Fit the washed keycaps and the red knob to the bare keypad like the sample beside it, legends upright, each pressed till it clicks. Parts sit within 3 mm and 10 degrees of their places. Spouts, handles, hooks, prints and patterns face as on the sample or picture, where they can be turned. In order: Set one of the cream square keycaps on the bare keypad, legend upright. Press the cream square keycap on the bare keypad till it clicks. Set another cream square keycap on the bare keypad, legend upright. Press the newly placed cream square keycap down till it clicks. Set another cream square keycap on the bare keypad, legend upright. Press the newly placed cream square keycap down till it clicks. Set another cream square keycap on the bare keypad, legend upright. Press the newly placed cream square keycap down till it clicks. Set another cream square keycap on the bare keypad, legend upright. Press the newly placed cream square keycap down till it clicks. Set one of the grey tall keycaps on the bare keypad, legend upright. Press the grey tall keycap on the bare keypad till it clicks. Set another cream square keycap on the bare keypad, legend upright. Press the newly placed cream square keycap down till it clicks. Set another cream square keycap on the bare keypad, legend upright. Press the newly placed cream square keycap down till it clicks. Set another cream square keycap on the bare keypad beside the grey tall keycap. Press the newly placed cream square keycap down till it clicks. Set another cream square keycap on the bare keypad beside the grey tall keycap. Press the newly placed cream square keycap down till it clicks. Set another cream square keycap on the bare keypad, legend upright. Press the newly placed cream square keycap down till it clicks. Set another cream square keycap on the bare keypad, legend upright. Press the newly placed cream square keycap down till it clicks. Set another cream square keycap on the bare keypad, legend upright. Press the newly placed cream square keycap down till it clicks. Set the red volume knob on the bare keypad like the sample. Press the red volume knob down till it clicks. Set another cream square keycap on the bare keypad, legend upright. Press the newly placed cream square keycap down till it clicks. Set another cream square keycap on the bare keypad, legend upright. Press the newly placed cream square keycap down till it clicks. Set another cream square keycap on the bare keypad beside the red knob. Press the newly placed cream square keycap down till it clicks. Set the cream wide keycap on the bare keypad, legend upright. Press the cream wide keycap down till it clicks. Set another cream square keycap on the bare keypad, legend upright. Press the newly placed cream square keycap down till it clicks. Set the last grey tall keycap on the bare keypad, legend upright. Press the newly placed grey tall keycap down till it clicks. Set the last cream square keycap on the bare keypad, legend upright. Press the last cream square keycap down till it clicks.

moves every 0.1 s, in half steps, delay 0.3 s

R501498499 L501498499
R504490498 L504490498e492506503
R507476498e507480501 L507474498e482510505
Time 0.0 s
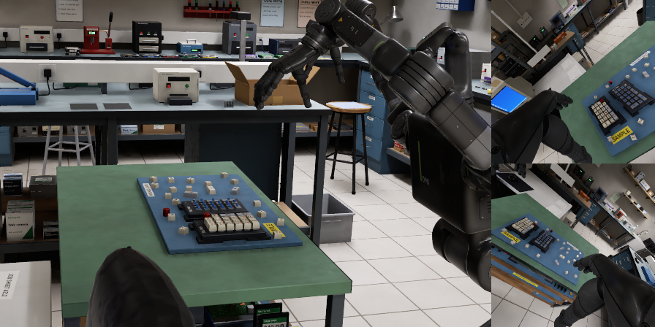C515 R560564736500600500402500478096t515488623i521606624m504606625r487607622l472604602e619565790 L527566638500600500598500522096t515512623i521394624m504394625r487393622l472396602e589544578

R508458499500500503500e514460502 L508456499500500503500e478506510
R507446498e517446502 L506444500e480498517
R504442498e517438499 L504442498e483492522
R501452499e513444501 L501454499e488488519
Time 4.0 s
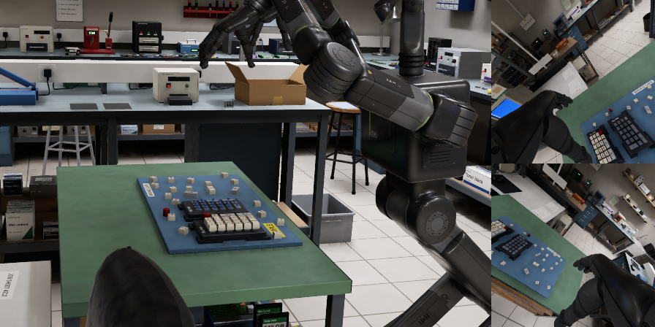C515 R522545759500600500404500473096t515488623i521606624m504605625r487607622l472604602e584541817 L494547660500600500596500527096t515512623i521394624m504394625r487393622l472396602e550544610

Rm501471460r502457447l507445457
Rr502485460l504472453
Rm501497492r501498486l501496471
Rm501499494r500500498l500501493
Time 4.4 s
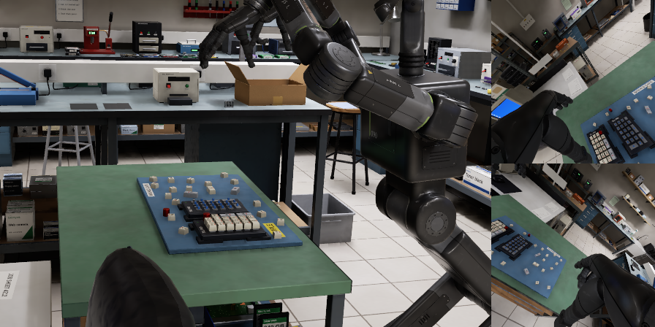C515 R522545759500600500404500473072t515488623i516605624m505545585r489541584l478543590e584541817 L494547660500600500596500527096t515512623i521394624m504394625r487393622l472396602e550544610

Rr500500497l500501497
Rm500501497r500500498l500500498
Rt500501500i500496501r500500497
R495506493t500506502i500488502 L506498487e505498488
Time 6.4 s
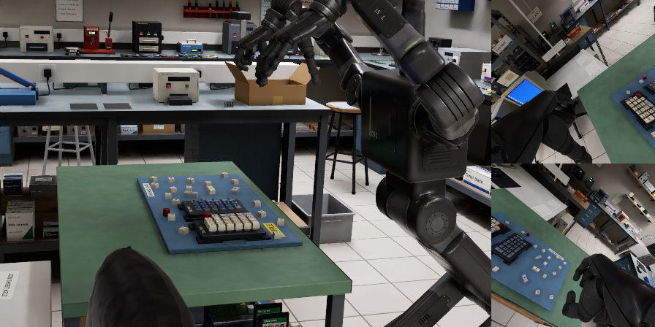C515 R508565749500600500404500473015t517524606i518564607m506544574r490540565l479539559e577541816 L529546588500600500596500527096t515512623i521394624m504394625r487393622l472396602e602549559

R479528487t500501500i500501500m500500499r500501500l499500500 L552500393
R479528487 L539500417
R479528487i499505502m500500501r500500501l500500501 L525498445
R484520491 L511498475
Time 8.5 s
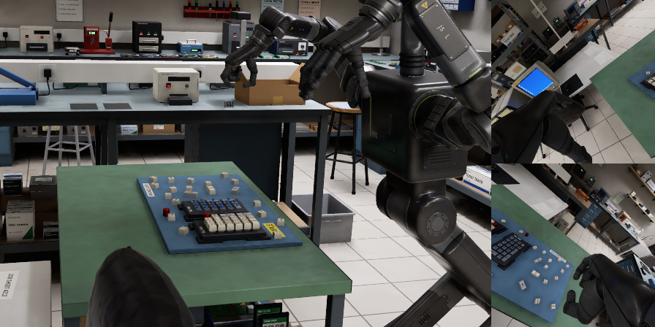C515 R501575744500600500404500473011t517528607i518566608m506544574r490540566l479539560e572538813 L545546556500600500596500527096t515512623i521394624m504394625r487393622l472396602e618556554

R509496481471514490500e510508506
R510494477464518487500e510508506
R511490472456522483500e512510508
R511486470449526479500e513514509
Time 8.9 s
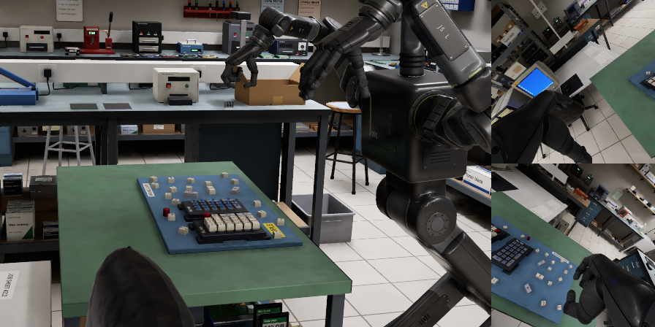C515 R502574742504599488402501479011t517528607i518566608m506544574r490540566l479539560e573539814 L545546556500600500596500527096t515512623i521394624m504394625r487393622l472396602e618556554

R511478467443530474500e513516509
R509472465437532468500e512518511
R505462464431534463500e513520512
R502454467425538458500e513524512
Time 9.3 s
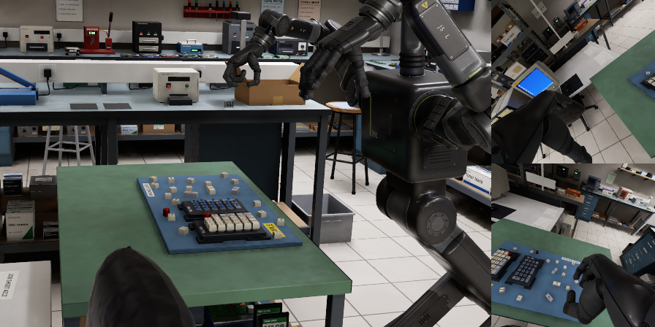C515 R505572734512589456401510493011t517528607i518566608m506544574r490540566l479539560e576542816 L545546556500600500596500527096t515512623i521394624m504394625r487393622l472396602e618556554

R498446472419540452500e513526512
R492436479416540447500e513526512
R484430488411540440500e511530512
R476428500408540432500
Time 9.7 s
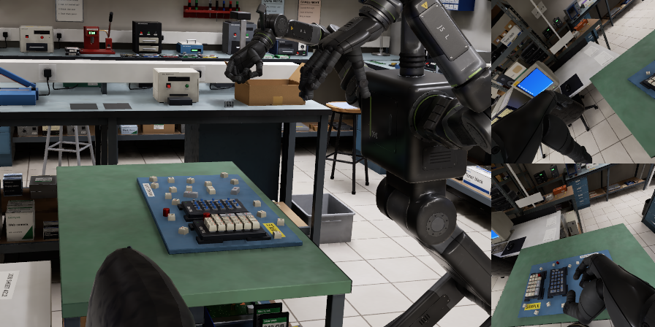C515 R506562726515553416407537507011t517528607i518566608m506544574r490540566l479539560e579546818 L545547556500600500596500527096t515512623i521394624m504394625r487393622l472396602e618556554

R468428512405538426500
R462432525400534420500
R454438537397532414500e502538510
R448450547394526409500e498540509
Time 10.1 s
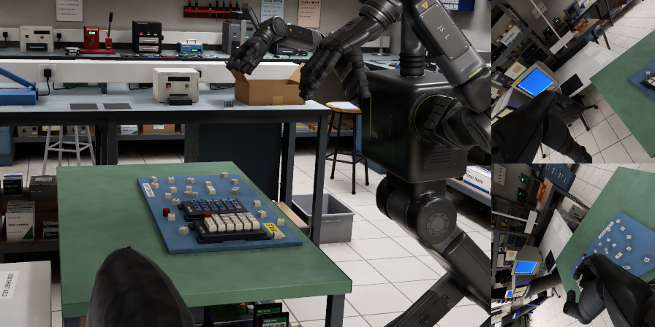C515 R502546723497489401434575494011t517528607i518566608m506544574r490540566l479539560e581552820 L545546556500600500596500527096t515512623i521394624m504394625r487393622l472396602e618556554

R441466555392522405500e495536506
R437484559389518402500e492534503
R437500559389514399500e492532503
R441518555389508399500
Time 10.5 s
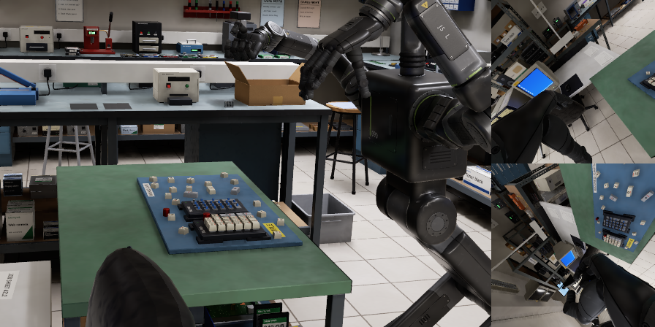C515 R491532733454441434479580443011t517528607i518566608m506544574r490540566l479539560e581559822 L545546556500600500596500527096t515512623i521394624m504394625r487393622l472396602e618556554

R445536547388506401500
R447552539388504398500
R449564527388504398500
R447576520389508396500
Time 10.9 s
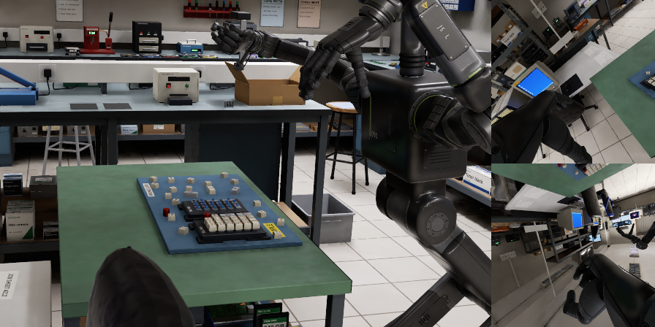C515 R477534746410460483510517402011t517528607i518566608m506544574r490540566l479539560e579565822 L545546556500600500596500527096t515512623i521394624m504394625r487393622l472396602e618556554

R441586515404514404500
R430600513433524416500
R418612511469528427500
R422622503502520432500e413520468
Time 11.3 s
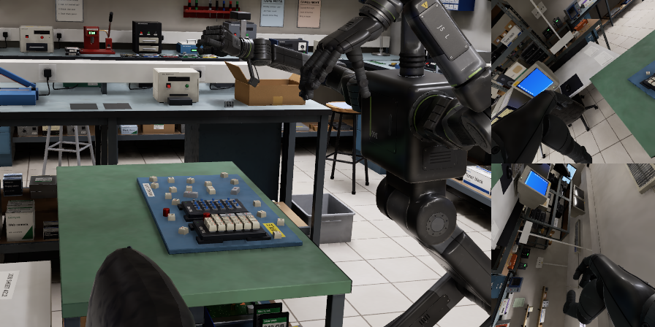C515 R466551752403525495489441420011t517528607i518566608m506544574r490540566l479539560e572570821 L545546556500600500596500527096t515512623i521394624m504394625r487393622l472396602e618556554

R440628489522506436500
R464626474530492439500
R488622460530480441500
R508608448526470443500
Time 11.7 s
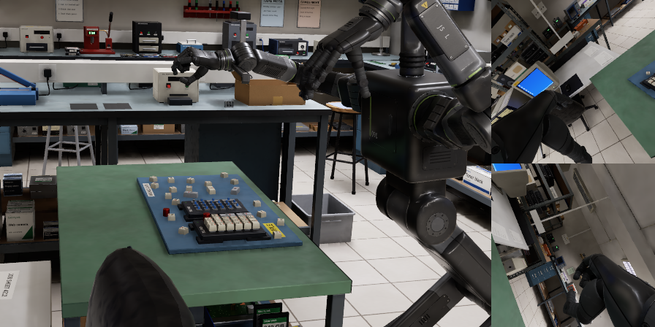C515 R451577754428570501446445436011t517528607i518566608m506544574r490540566l479539560e556574815 L544546556500600500596500527096t515512623i521394624m504394625r487393622l472396602e619556554

R522592442522462448500e433522449
R532576443516456455500e440524450
R538562442512454462500e449522452
R539546447507454468500e459520456
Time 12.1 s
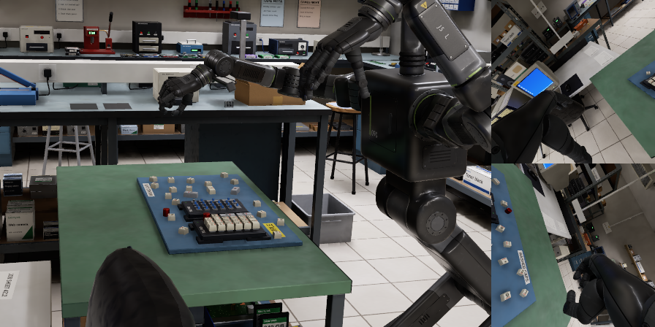C515 R451602745461592509442483420011t517528607i518566608m506544574r490540566l479539560e541578805 L544547556500600500596500527096t515512623i521394624m504394625r487393622l472396602e619556554

R539538449503456473500
R537530455500458476500
R534522461497462479500
R531514468496466483500
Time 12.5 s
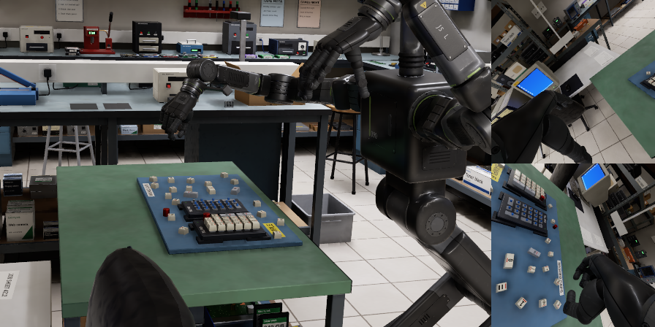C515 R459614734483598507470502405011t517528607i518566608m506544574r490540566l479539560e532583796 L544546556500600500596500527096t515512623i521394624m504394625r487393622l472396602e619556554

R525510474495472488500
R521506479495478490500
R516504485495484493500
R511502491497490495500
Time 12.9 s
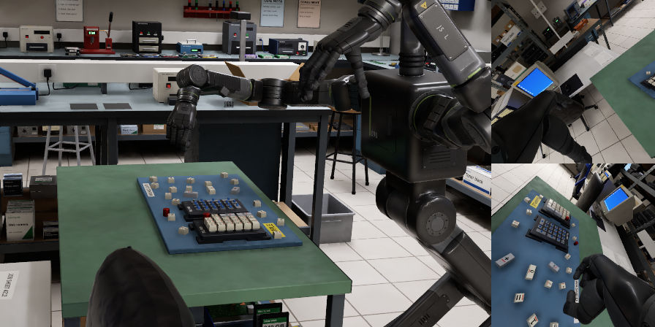C515 R466619726496600503496503400011t517528607i518566608m506544574r490540566l479539560e528585790 L544547556500600500596500527096t515512623i521394624m504394625r487393622l472396602e619556554

hold
hold
hold
hold
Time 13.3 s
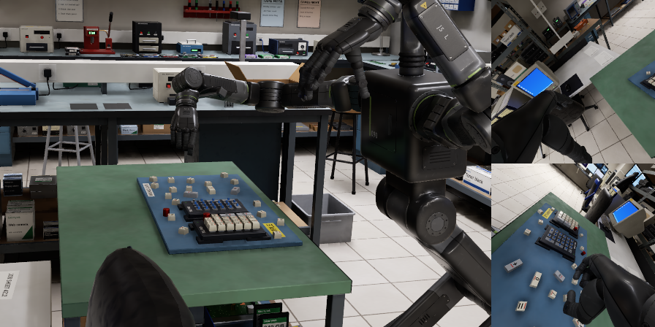C515 R469620723500600500506500400011t517528607i518566608m506544574r490540566l479539560e526586787 L544547556500600500596500527096t515512623i521394624m504394625r487393622l472396602e619556554

hold
R503498503
R504498504
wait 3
R501508501
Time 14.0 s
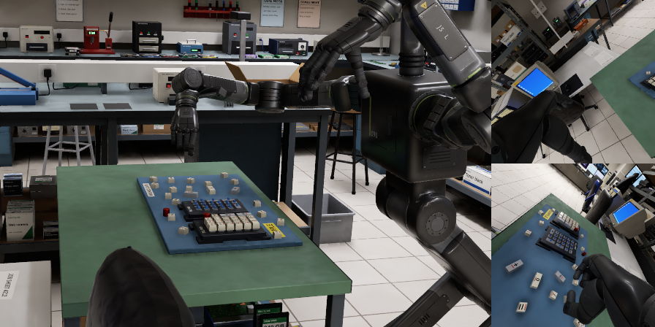C515 R469620723500600500506500400011t517528607i518566608m506544574r490540566l479539560e527586788 L544547556500600500596500527096t515512623i521394624m504394625r487393622l472396602e619556554

R501522501
R501548501
R501568501500500503500
R501578501
R501576501
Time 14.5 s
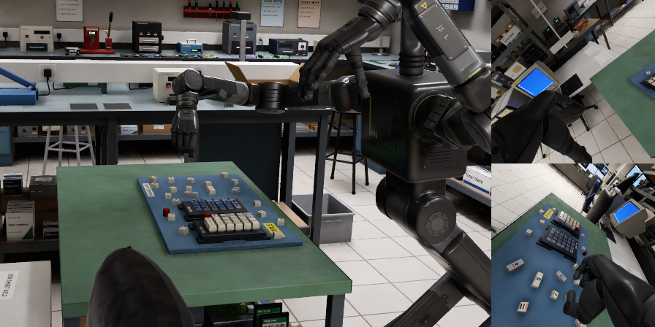C515 R469625723500600500506500400011t517528607i518566608m506544574r490540566l479539560e527588788 L544547556500600500596500527096t515512623i521394624m504394625r487393622l472396602e619556554

R501558501
R501538501
R501516501
hold
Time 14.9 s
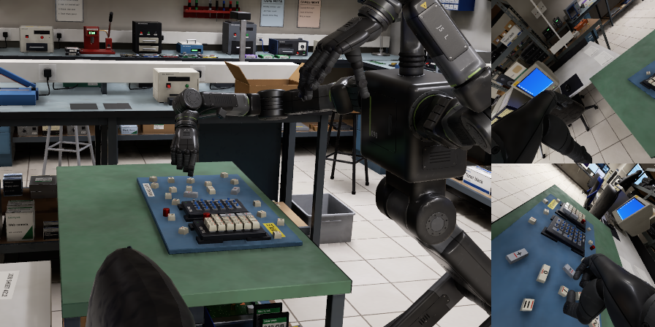C515 R469639723500600500506500400011t517528607i518566608m506544574r490540566l479539560e529594788 L544547556500600500596500527096t515512623i521394624m504394625r487393622l472396602e619556554

hold
hold
hold
R495510503500498500500
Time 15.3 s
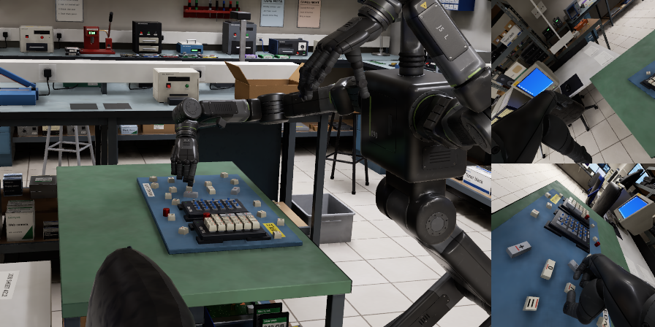C515 R469643723500600500506500400011t517528607i518566608m506544574r490540566l479539560e529595787 L544547556500600500596500527096t515512623i521394624m504394625r487393622l472396602e619556554

R489520504499498499500
R493516502
hold
hold
hold
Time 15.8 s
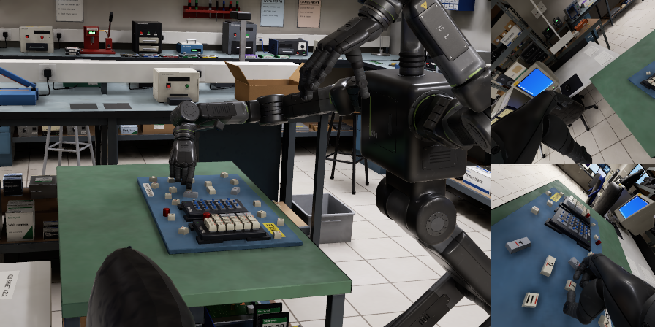C515 R467645723500600500507500400011t517528607i518566608m506544574r490540566l479539560e528596786 L544547556500600500596500527096t515512623i521394624m504394625r487393622l472396602e619556554

Rt500505500i500495500
hold
Ri501495500
Ri501495500
Ri501495500
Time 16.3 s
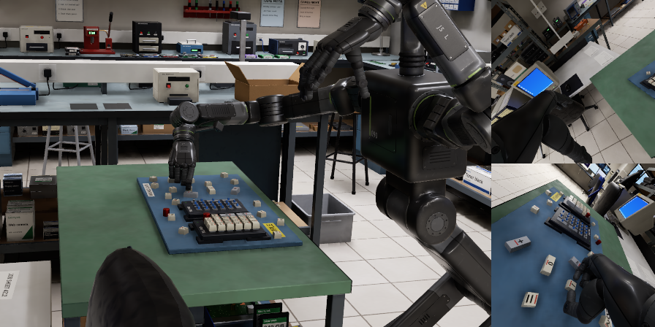C515 R467645723500600500507500400006t517532607i518563608m506544574r490540566l479539560e528596786 L544547556500600500596500527096t515512623i521394624m504394625r487393622l472396602e619556554

Rt501498499i500499499
Rt501501498i500497498m500500498r500500498l500500499
Rt501504497i500496497m500500497r500500497l500500497
R501496501t501507497i501493497m500500497l501500497
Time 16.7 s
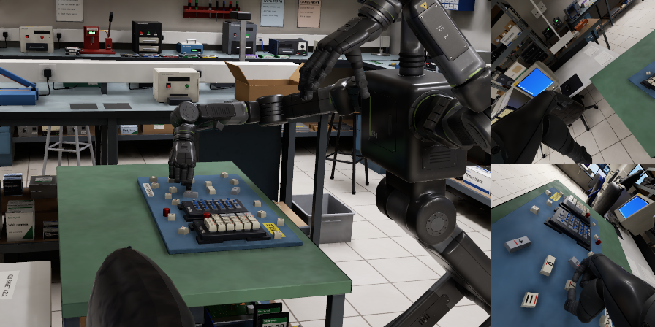C515 R467645723500600500507500400005t517532607i518559608m506544574r490540566l479539560e528596786 L544547556500600500596500527096t515512623i521394624m504394625r487393622l472396602e619556554

R501492499m500500497r500500497
R506482481500498500500t500506497m500500497r500500497l501501497e493490496
R514472454500494500500m500500497e488490487
R522466421500490500500m500500497r500500497e480492471
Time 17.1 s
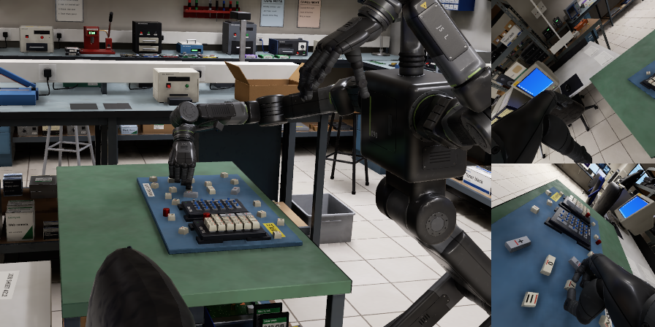C515 R467645723500600500507500400004t518532607i518559608m506544570r490540563l479539557e528596786 L544547556500600500596500527096t515512623i521394624m504394625r487393622l472396602e619556554

R532466392499488501500m500500497r500500497l500500498e472496454
R538468373500486500500e467496438
R540470364500486500500m500500497r500501497l500500498e464500426
R537478370500486500500e465498421
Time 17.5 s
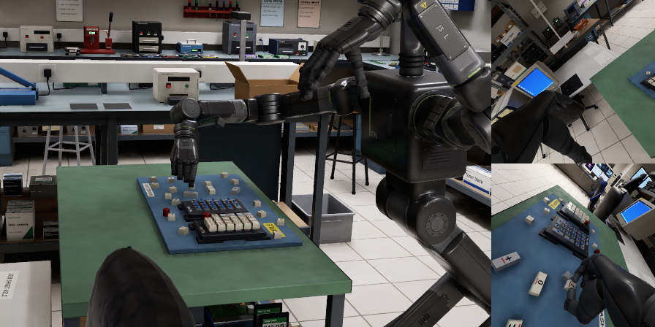C515 R471639708500600500513500401004t518532607i518559608m506544567r490540560l479540554e524595780 L544546556500600500596500527096t515512623i521394624m504394625r487393622l472396602e618556554

R535484379499486501500
R530492403499488501500m500501498r499501499l500501499
R520502438
R511508470500498500500
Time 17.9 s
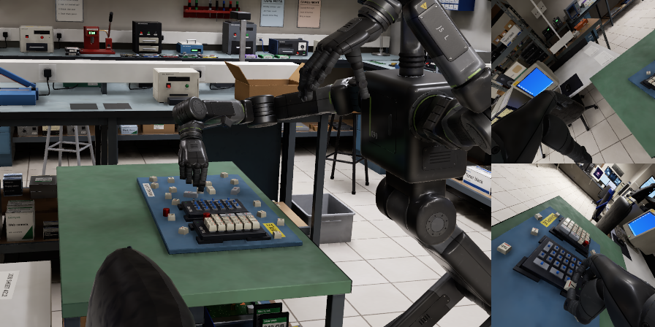C515 R479635681500600500523500403004t518532607i518559608m507544564r491541557l479540552e517594764 L544547556500600500596500527096t515512623i521394624m504394625r487393622l472396602e618556554

Rr500501499l500501499
hold
hold
hold
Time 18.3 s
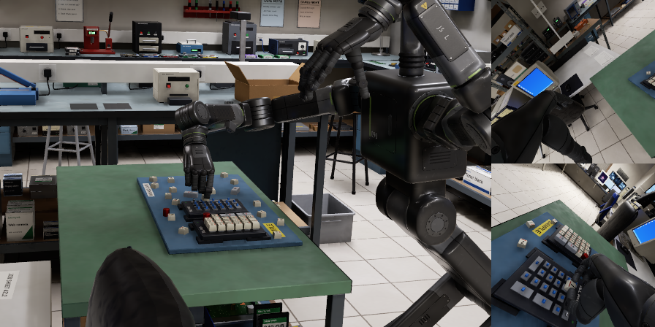C515 R482636672500600500526500403005t518532607i518559608m506545563r490542557l478541551e516595758 L544547556500600500596500527096t515512623i521394624m504394625r487393622l472396602e618556554

R501510501499496501500t499505498i501495498r500501500
R501520501499494501500t500502499i500498499
R501516501t500499500i500501500r500499500
Rt501498500r500499500
Rt501497500i500502500
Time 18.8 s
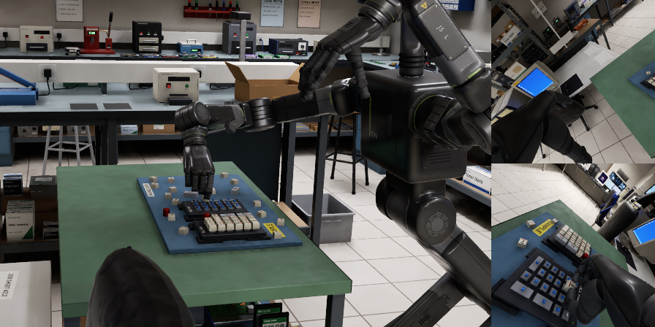C515 R482637672499600500528500404005t518532607i518559608m506545563r490542556l478542551e516596757 L544547556500600500596500527096t515512623i521394624m504394625r487393622l472396602e618556554

R501496501t500494501i499507500m500499504r500500503l501498502
R499484507503500500500t499496500i499507500m500498507r500499503l501498505
R495474514504500501500m500498508r500499507l500499504
R489480528509500502500m500500506l500499503
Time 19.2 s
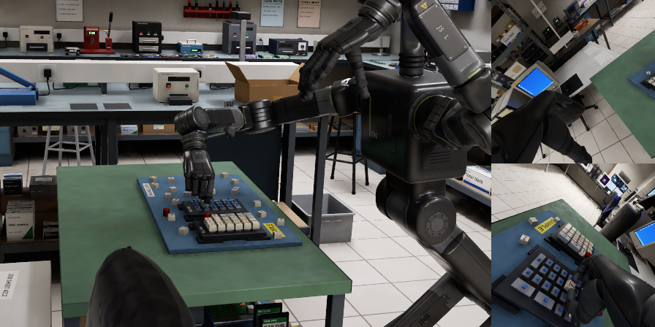C515 R481639672499600500529500404008t518530607i518561608m506545563r490542556l478542551e516597757 L544547556500600500596500527096t515512623i521394624m504394625r487393622l472396602e618556554

R485494535510500504500m500501505l500501503
R489506528r500500502l500500503
R497510513r500500502
R502520504503500500500r500500502l500500502
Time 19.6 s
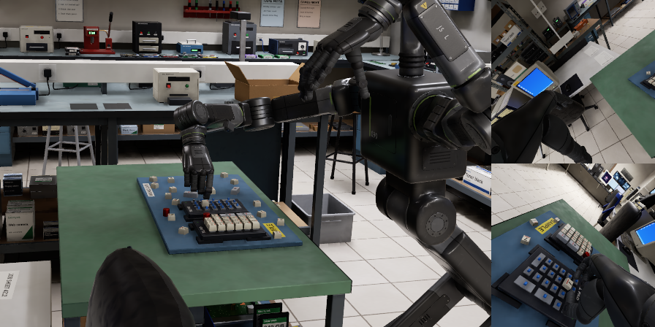C515 R480636676498600504529504404014t517527607i517567608m506543571r490540563l478539555e516594758 L544547556500600500596500527096t515512623i521394624m504394625r487393622l472396602e618556554

R501526501r500500502
R501532501l501500501
R502540504503500500500e503510497
R502538507i499504504
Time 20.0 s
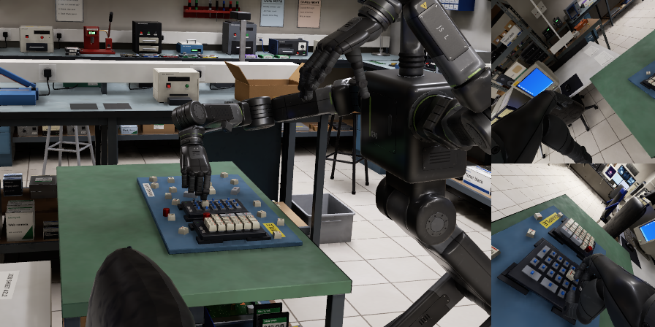C515 R479638678498600507528507404014t517526607i517566607m506544574r490540565l478540558e516595758 L544547556500600500596500527096t515512623i521394624m504394625r487393622l472396602e618556554

Rl500499500
Ri498507508
Ri498508509
Ri498509510
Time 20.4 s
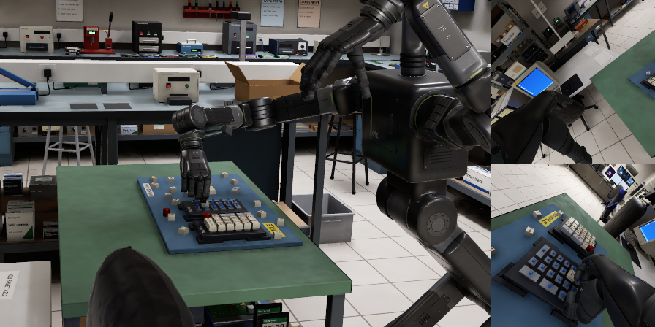C515 R479640677497600505528506404012t517526607i519563602m507544574r490540566l479540559e516595758 L545547556500600500596500527096t515512623i521394624m504394625r487393622l472396602e618556554

R502516513507498501500t500501499i498506506
R504486520t500504498i499502504m500500499r500500499l500500499
R509472548504494501500t501507498i500498502m500500497r500500497l501500497
R515474588500488500500i501495499
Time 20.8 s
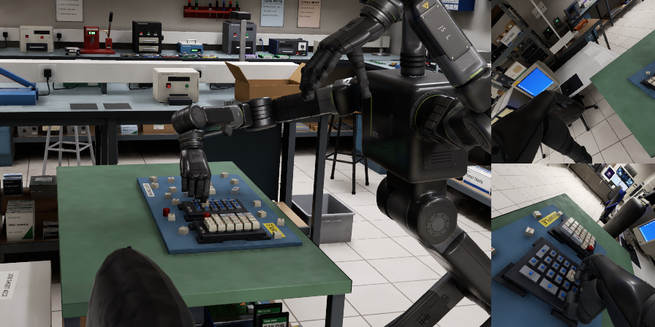C515 R479639678497600506529506404013t517527606i518566606m507544574r490540566l479539559e516595758 L545547556500600500596500527096t515512623i521394624m504394625r487393622l472396602e618556554

R520486622497482500500t500498501i500500501m500500502r500500501l500500501
R525500634499480499500m500500502l500500502e538496595
R524504639499480499500m500500503e543492594
R521506636497480497500l500500501e546490586
